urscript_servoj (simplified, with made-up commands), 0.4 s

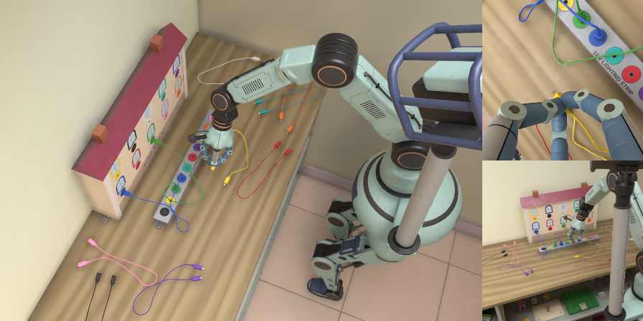R joints -9 34 97 29 41 60, 510 167 925, 2 35 -94, 29 -90 -33, 1, tips 0 -4 142, 10 1 145, -12 2 145. Torso joints 288. Base. Camera 181 937 2420, 15 -47 -87, -93 -37 4
servoj([-0.1508, 0.5905, 1.6995, 0.5142, 0.7210, 1.0460])
rq_move(253)
set_thumb([0.000, -0.004, 0.142])
set_index([0.010, 0.001, 0.145])
set_middle([-0.012, 0.002, 0.145])
set_torso([0.288])
set_base([0.000, 0.000, 0.0000])

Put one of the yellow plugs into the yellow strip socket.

servoj([-0.4413, 0.6360, 1.4538, -0.1868, 0.7947, 1.6417])
rq_move(208)
set_thumb([0.000, 0.013, 0.129])
set_index([-0.023, -0.013, 0.118])
set_middle([0.020, -0.012, 0.119])
set_base([0.000, 0.000, -0.0004])
